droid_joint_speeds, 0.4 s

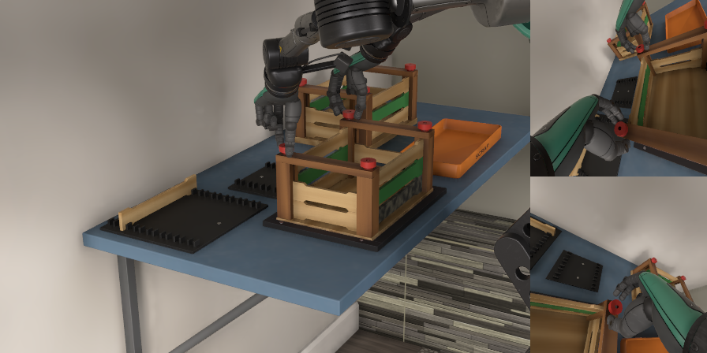R joints 74 40 -92 101 36 -77 90, 521 -128 157, -1 0 -100, 95 -32 -1, 36, tips 15 21 124, 24 72 125, 6 73 125, -10 40 66, -21 39 60. L joints 88 48 -108 94 88 -32 -5, 518 123 157, 0 1 -100, -64 77 0, 36, tips 15 -21 124, 24 -72 125, 6 -72 125, -10 -40 66, -21 -39 59. Torso joints 354. Base. Camera -284 1435 667, 51 -79 -35, -84 -54 -3

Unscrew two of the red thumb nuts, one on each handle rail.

[-0.07, -0.51, 0.17, -0.53, 0.16, -0.91, 1.06, 0.62, 0.000, 0.000, 0.000, 0.000, 0.000, 0.000, 0.000, 0.000, 0.000, 0.000, 0.000, 0.000, 0.000, 0.000, 0.000, -0.51, -0.30, 0.81, -0.76, 0.91, -1.06, -2.31, 0.62, 0.000, 0.000, 0.000, 0.000, 0.000, 0.000, 0.000, 0.000, 0.000, 0.000, 0.000, 0.000, 0.000, 0.000, 0.000, -0.003, 0.000, 0.000, 0.000]
